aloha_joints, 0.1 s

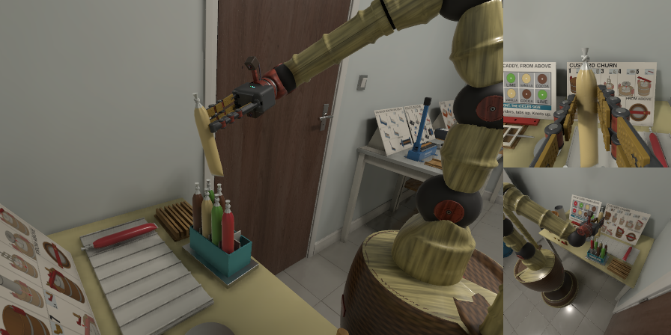R joints 20 -2 16 111 80 71 59, 587 78 395, 47 82 -32, 86 -51 -2, 29. Torso joints 85. Base. Camera 392 662 540, 15 -92 -37, -98 -19 7
[0.342, -0.036, 0.272, 1.942, 1.398, 1.242, 1.038, 0.22, 0.085, 0.000, 0.000, 0.000]

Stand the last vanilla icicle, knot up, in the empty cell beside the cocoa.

[0.477, -0.008, 0.337, 1.994, 1.456, 1.457, 0.836, 0.00, 0.087, 0.000, 0.000, 0.000]
